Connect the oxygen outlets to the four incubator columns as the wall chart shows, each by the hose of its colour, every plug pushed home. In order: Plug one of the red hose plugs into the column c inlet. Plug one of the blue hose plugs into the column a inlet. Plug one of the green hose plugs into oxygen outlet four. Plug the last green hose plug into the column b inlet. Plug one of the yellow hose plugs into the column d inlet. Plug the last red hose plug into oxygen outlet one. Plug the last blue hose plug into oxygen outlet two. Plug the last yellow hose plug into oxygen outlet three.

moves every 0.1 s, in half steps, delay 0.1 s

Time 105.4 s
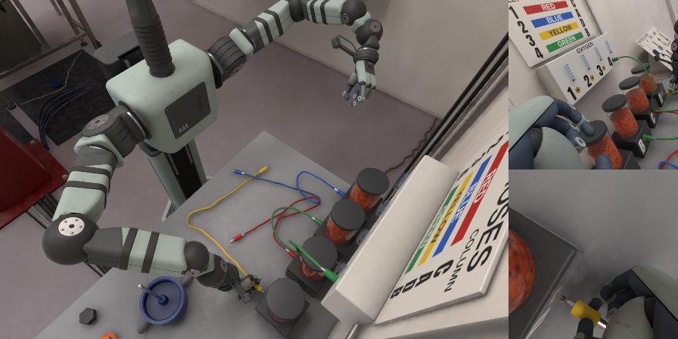C557 R495707292577555531457582461003t515526590i516546591m505538553r492536547e410626297 L562645400464585462479533592014t514479590i514442592m506464563r492466555e529624493

R506498495
R506500495
R506502495
R503502495
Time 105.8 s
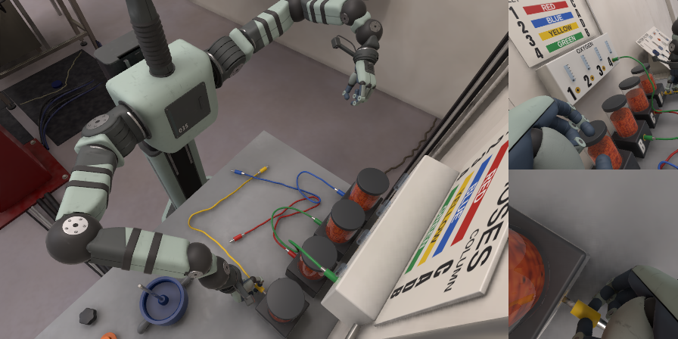C557 R496707291577555531458582461003t515526590i516546591m505538553r492536547e412626297 L562645401464585462479533592014t514479590i514442592m506464563r492466555e529624493

R503502495
hold
hold
hold
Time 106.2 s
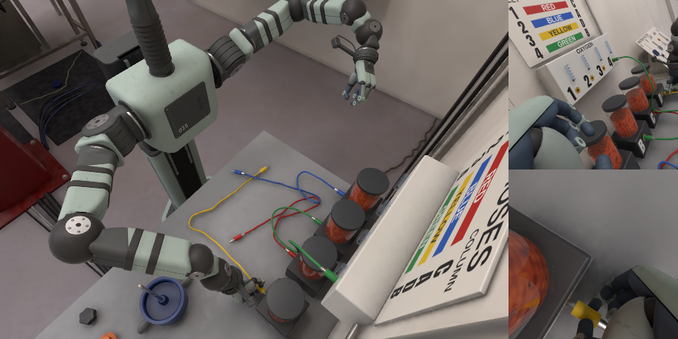C557 R497708291577555531458582461003t514526590i516546591m505538553r492536547e413626297 L562645401464585462479533592014t514479590i514442592m506464563r492466555e529624493

hold
R503500497
R508498493
R511498491
R512498489
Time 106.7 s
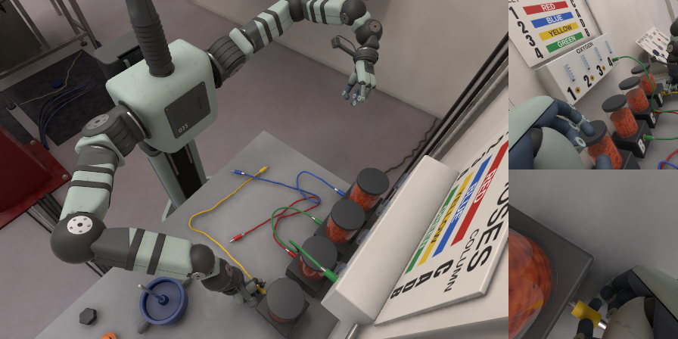C557 R498708290577555531457582461003t514526590i516546591m505538553r492536547e414626298 L562645401464585462479533592014t514479590i514442592m506464563r492466555e529624493

R514498488
R515496487
R514498488500500500500
R509498492
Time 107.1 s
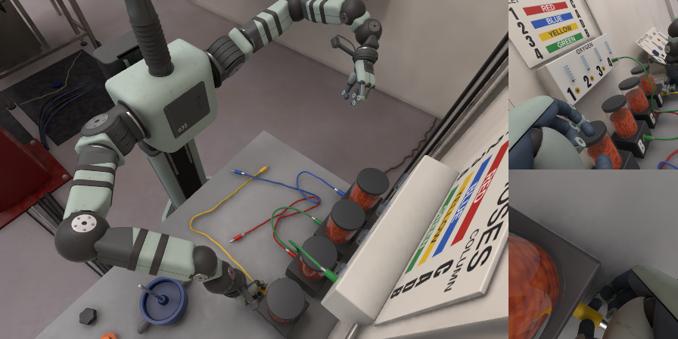C557 R499708289577555532457582461003t513527590i516546591m505538553r492536547e416626298 L561645401464585462479533592014t514479590i514442592m506464563r492466555e529624493

hold
hold
R505498496t504512495i503488492
R502498499t502504499i501495498
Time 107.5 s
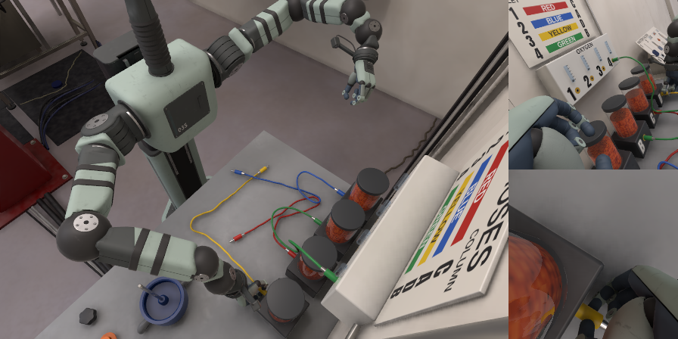C557 R499708289577556532457581461003t513527590i516546591m505538553r492536547e416626298 L562645401464585462479533592014t514479590i514442592m506464563r492466555e529624493

R500498500t500499500i500499500
R498498501i500500499
Rt500499500i500500499
Rt500499500i500500499
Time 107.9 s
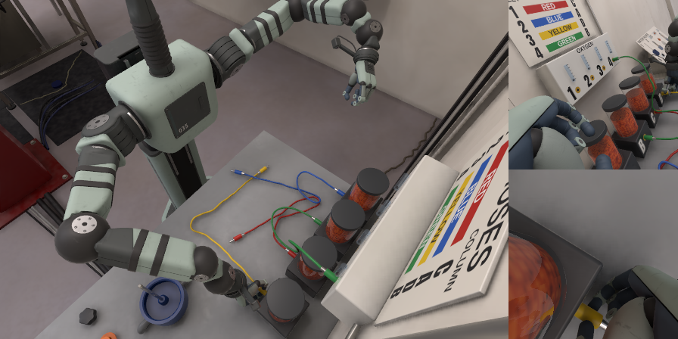C557 R499708289577555531457582461006t513525590i515548591m505538553r492536547e415626298 L562645400464585462479533592014t514479590i514442592m506464563r492466555e529624493

R497496503t500497500i500502500
R494494500t500493500i499509500m500499503r500499502
R490492498i499511500m500499506r500499504
R482490497t501497501m500498506r500500505
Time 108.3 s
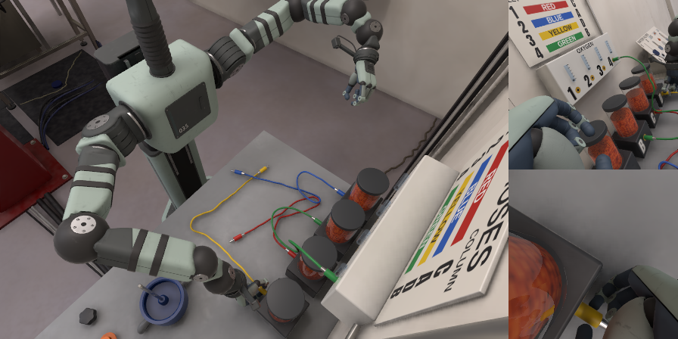C557 R498707289577555531457582461015t513519590i515556591m505537556r492535549e414626298 L562645400464585462479533592014t514479590i514442592m506464563r492466555e529624493

R472482495t501501500i499502500m500500505r500499505
R466472492t501503500i500499500m500500504r500499504
R466468492r500499503
R471470494
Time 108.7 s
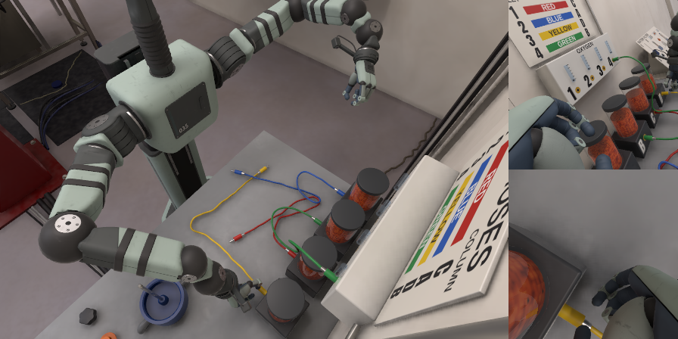C557 R492702287577555531457582461014t514520590i514558591m505537561r492534554e407623297 L562645400464585462479533592014t514479590i514442592m506464563r492466555e529624493

R482480497m500500501r500500501
hold
hold
hold
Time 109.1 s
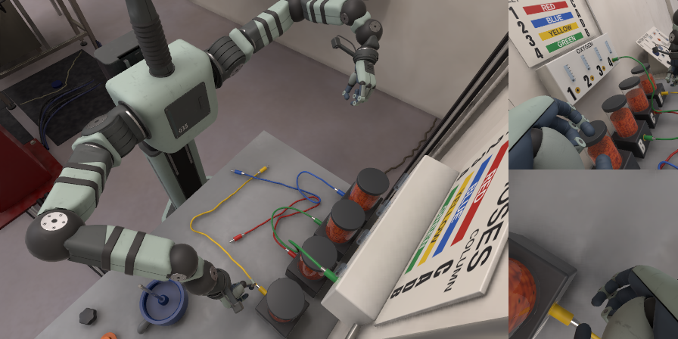C557 R490700287577555531457582461013t514521590i514558591m505537562r492534555e405622298 L562645400464585462479533592014t514479590i514442592m506464563r492466555e529624493

R493494504497494503500 L489504494
R484486509493486504500 L476512484503498500500
R473474515485472508500 L458528470504496502500
R465466518479460513500 L442540455506494500500
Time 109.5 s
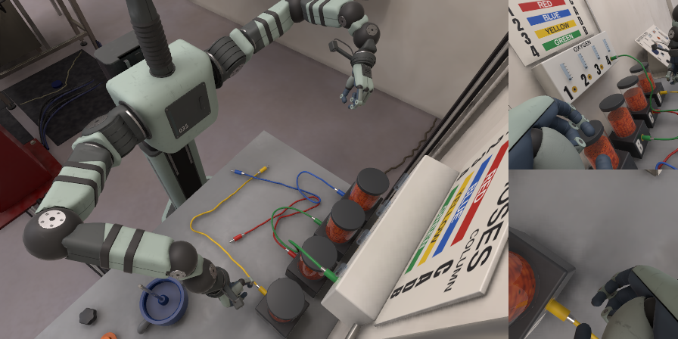C557 R487697289572560536459578453013t514521590i514558591m505537562r492534555e404619298 L558648397464585463478531592014t514479590i514442592m506464563r492466555e529625493

R461456519472450514500 L429550443508492501500
R461450516467442513500 L421556434510490502500
R462446512464440510500e479462516 L415558431508490503500
R467446508464440508500e475468514 L415558431507492502500
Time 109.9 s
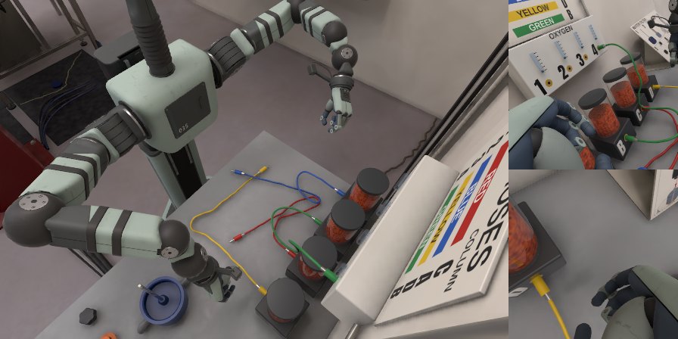C557 R479687292549575545478560423013t514521590i514558591m505537562r492534555e400610302 L542660383465587466472524593014t514479590i514442592m506464563r492466555e531623490

R469446504464440502500e464476513 L415558431508492501500
R469442501463440498500 L414558429510490502500
R469442498465440493500 L415558431508490503500e530468404
R472442495465438491500 L415558431508490503500e530472391
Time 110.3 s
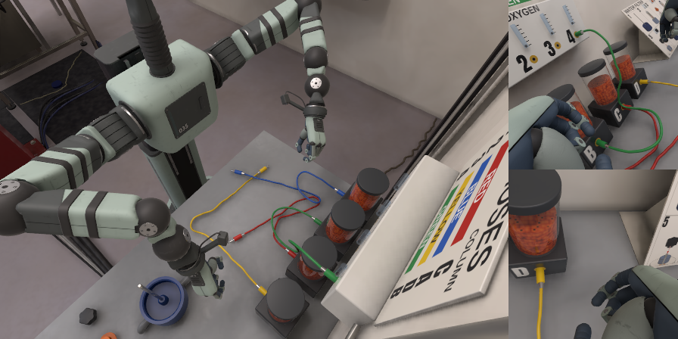C557 R472676292530586541516537409013t514521590i514558591m505537562r492534555e389606304 L524673368465589470465518592014t514479590i514442592m506464563r492466555e537616474

R475444496467438487500 L418560431508492503500
R476442494469440482500 L418560431507492502500
R475444493472440477500 L421562431508490503500
R476446491475438474500 L422564433510490502500
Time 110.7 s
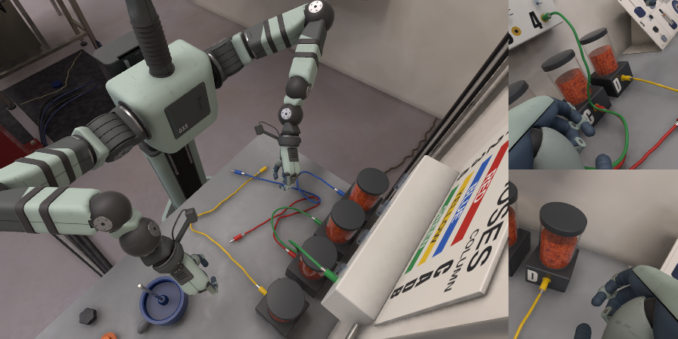C557 R467664291526591532558512420013t514521590i514558591m505537562r492534555e373613306 L507686353465590473459511591014t514479590i514442592m506464563r492466555e540612446

R478448490479438473500 L424568434510488502500e480516353
R481450490481438472500e463564500 L429570440511488504500
R484454490484438469500 L438568448510490505500
R486458491488440468500 L450562459507492505500
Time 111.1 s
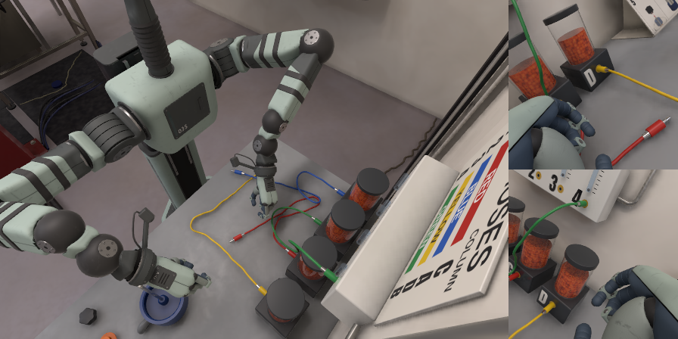C557 R463654288531589532588487454013t514521590i514558591m505537562r492534555e363626307 L491701340464591478452502588014t514479590i514442592m506464563r492466555e534616417

R489458494491444471500 L468548475504494502500
R490460495493450477500 L482530489
R493468498498464486500 L495514497
R497476500501478492500 L498504501
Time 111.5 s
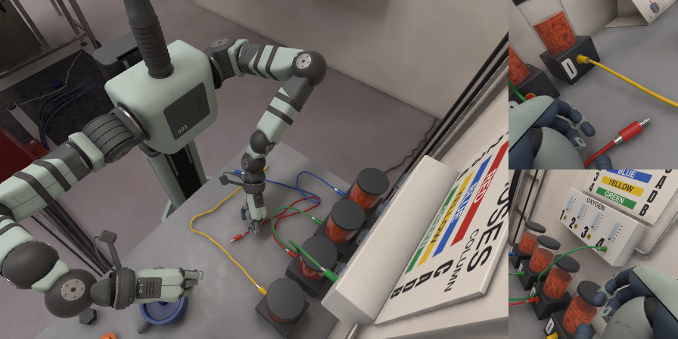C557 R461646286534585539594469487013t514521590i514558591m505537562r492534555e364625307 L486708336464591479450500586014t514479590i514442592m506464563r492466555e530621408

R498488501500490497500
L498498504500500500500
R498498504500500500500
R500498503 L500498503
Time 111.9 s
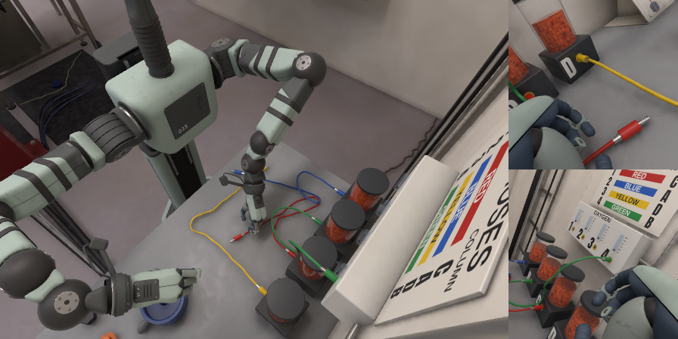C557 R461645286533585541594467491013t514521590i514558591m505537562r492534555e365624306 L486708336464591479450500586014t514479590i514442592m506464563r492466555e530621408

R500498503
hold
R501498504
R501498507 L504498505
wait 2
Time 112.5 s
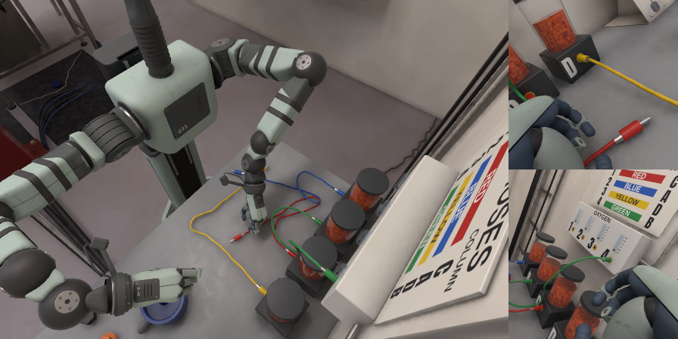C557 R461645286533585541594467491013t514521590i514558591m505537562r492534555e365624306 L487708336464591479450500586014t514479590i514442592m506464563r492466555e530621409

hold
L497502500
L493504492
L487510482
L482514476
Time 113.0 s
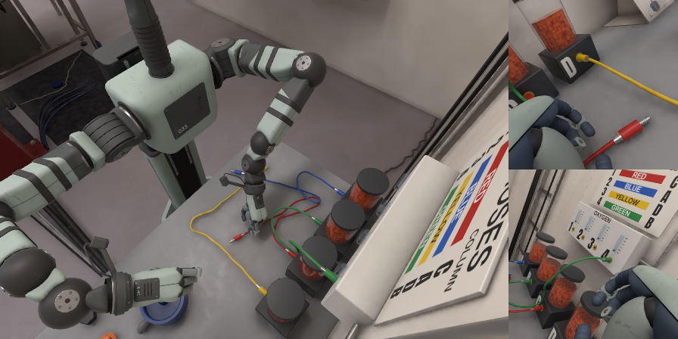C557 R461645286533585541594467491013t514521590i514558591m505537562r492534555e365624306 L486709335464591479450500587014t514479590i514442592m506464563r492466555e529622406

L480520475
L482522476
L485520483
R501498504 L489518494
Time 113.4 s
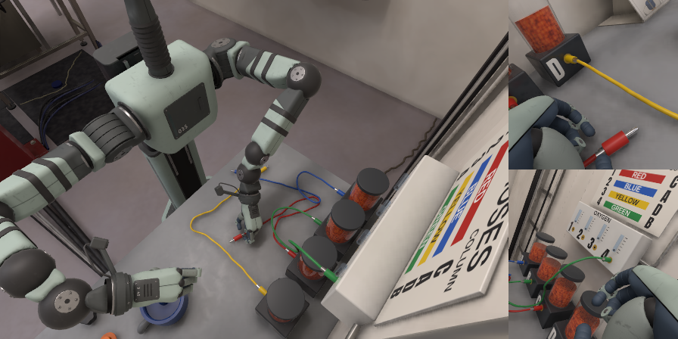C557 R461645286533585541594467491013t514521590i514558591m505537562r492534555e365624306 L482713329463591479450500587014t514479590i514442592m506464563r492466555e525626401

L494512500
L498508501
hold
hold
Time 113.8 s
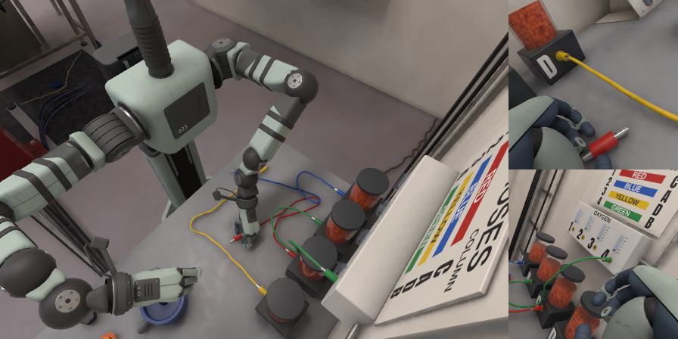C557 R461645286533585541594467491013t514521590i514558591m505537562r492534555e365624306 L481716328464591479450500586014t514479590i514442592m506464563r492466555e525628399

L498498501
hold
Lt500499500i500502500
Lt500495500i500505500
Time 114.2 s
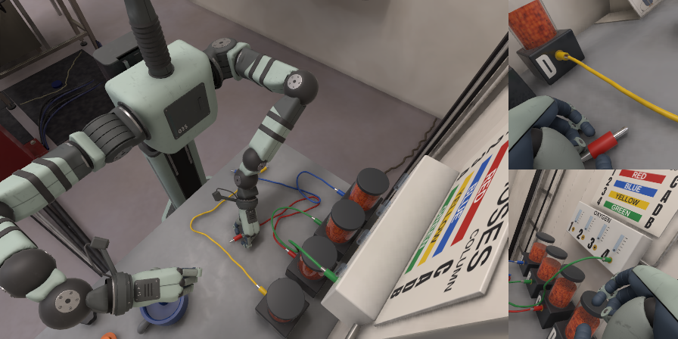C557 R461645286533585541594467491013t514521590i514558591m505537562r492534555e365624306 L481716328464591479450500586013t514479590i514442592m506464563r492466555e525628399

Li500505500
Lt501496500i501505500
Li501505500
Li501505500
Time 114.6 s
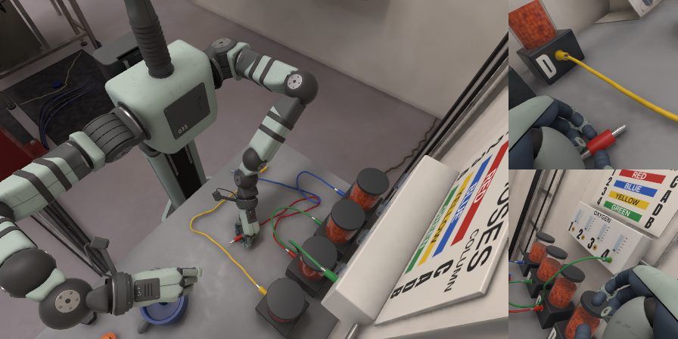C557 R461645286533585541594467491013t514521590i514558591m505537562r492534555e365624306 L481716328464591479450500586005t515474590i515448592m506464563r492466555e525628399

Lt500498500i500505500
Lt500499499i500503498
Lt501492496i502508495m500500498r500500498
Lt502486492i503513491m500500497
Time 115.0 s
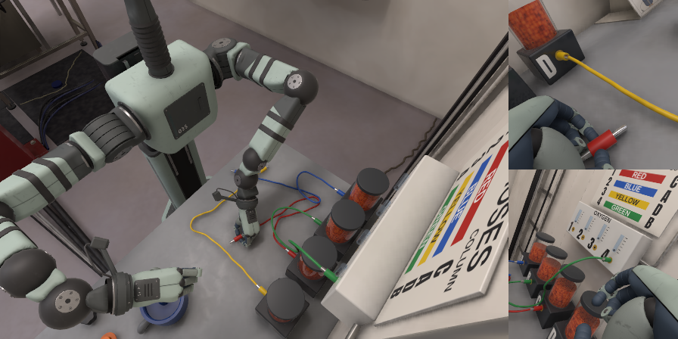C557 R461645286533585541594467491013t514521590i514558591m505537562r492534555e365624306 L481716328464591479450500586004t515474590i516451591m506464562r492466555e525628399

Lt502484492i503514491r500500497
Lt502483492i503515491m500500497
L500498503i503515491m500500497r500500498
L500496503r500500498
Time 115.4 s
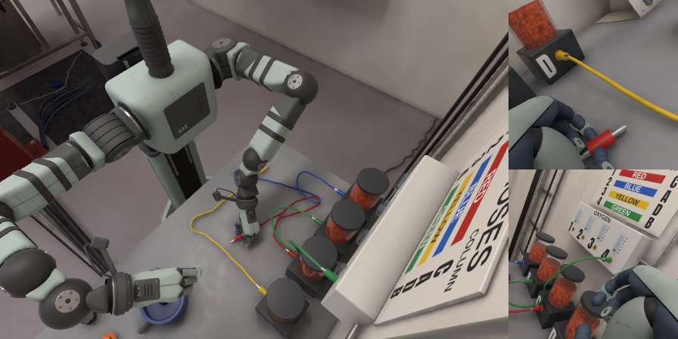C557 R461645286533585541594467491013t514521590i514558591m505537562r492534555e365624306 L481716328464591479450500586002t515472590i515452591m506463558r492466552e525628399

L500492503t502484491m500500497r500500498
L500484503
L500478503i503516490m500500497r500499498
L500472503e502488506
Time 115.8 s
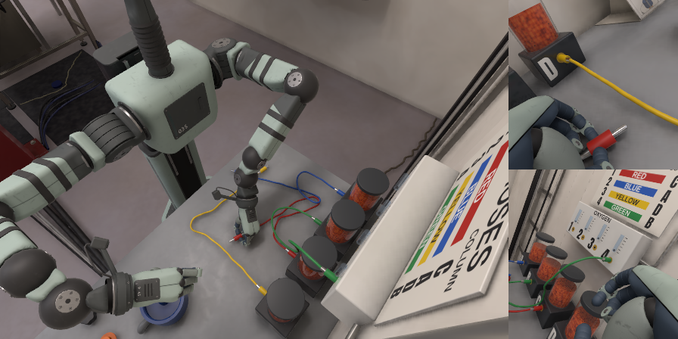C557 R461645286533585541594467491013t514521590i514558591m505537562r492534555e365624306 L481713328463591479450500586002t515472590i516452591m506463555r492466549e525626400

L500470503
L500480503m500499499r500499498
hold
L500498503
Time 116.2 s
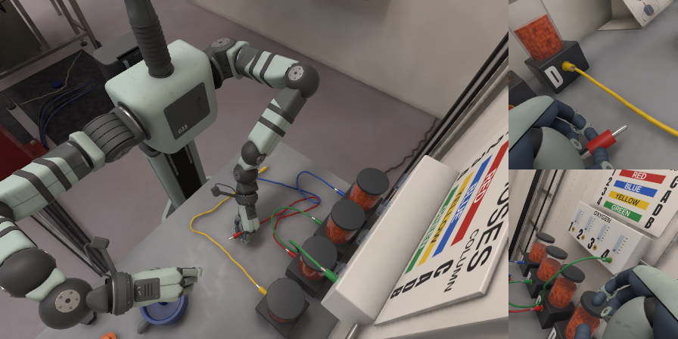C557 R461645286533585541594467491013t514521590i514558591m505537562r492534555e365624306 L481710328463591479450500586002t515472590i516452592m506463553r492465547e525624401

hold
L500498503500498500500
L503490503503494503500
L504478505508488506500
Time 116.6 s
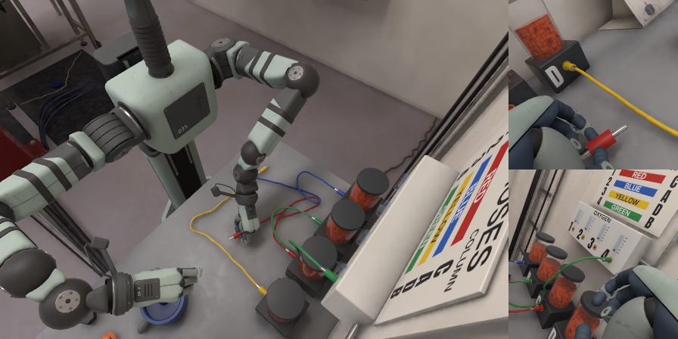C557 R461645286533585541594467491013t514521590i514558591m505537562r492534555e365624306 L481709328463591479448499586002t515472590i516452592m506462553r492464547e525623401

L510458505515474511500
L515442508522462516500
L522430510527452522500
L527426513529446527500
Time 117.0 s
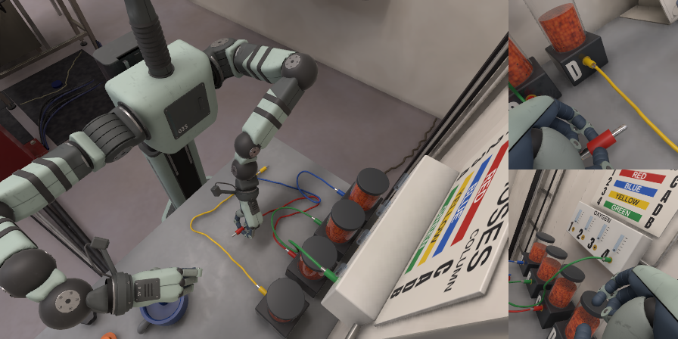C557 R461645286533585541594467491013t514521590i514558591m505537562r492534555e365624306 L484698329457589482430480569002t515472590i516452592m506462553r492464547e522614402

L536428516528444532500
L541432520525444534500e512480526
L548436522522444537500
L552440523519444539500
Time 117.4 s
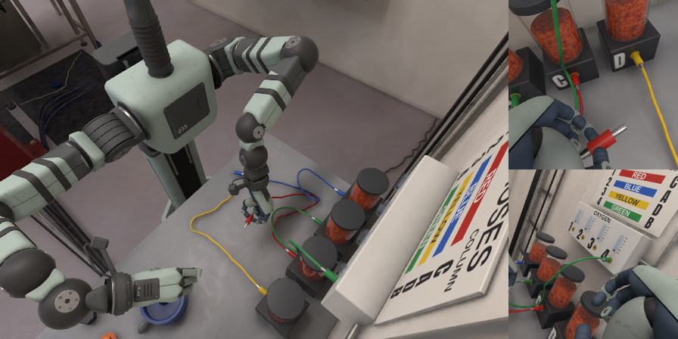C557 R461645286533585541594467491013t514521590i514558591m505537562r492534555e365624306 L492683332444579477418451530002t515472590i516452592m506462553r492464547e524608408

L557442522513444542500
L561444524509444543500
L565448525504444541500
L566450527502446541500
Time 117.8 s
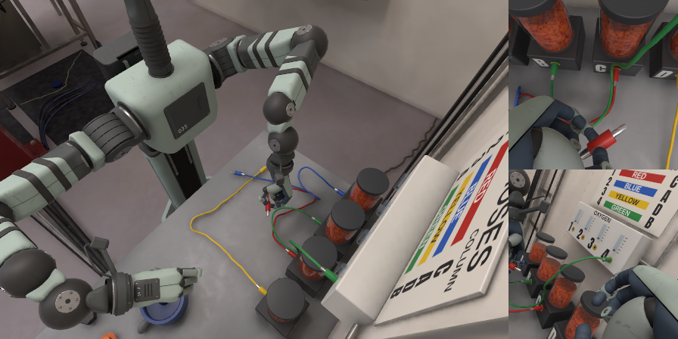C557 R461645286533585541594467491013t514521590i514558591m505537562r492534555e365624306 L505671336435562457433426494002t514472590i516452592m506462553r492464547e531608419

L572452527496444538500
L576452526495440534500
L584454522494438527500
L588454518495440518500e514510541
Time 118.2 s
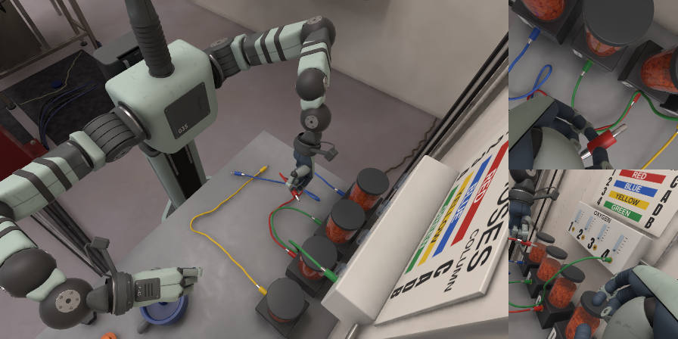C557 R461645286533585541594467491013t514521590i514558591m505537562r492534555e365624306 L522661340447545428462412473002t514472590i516452592m506462553r492464547e538611433

L596456512496448511500
L600460505500458506500
L607464494500470503500
L603472484500482500500
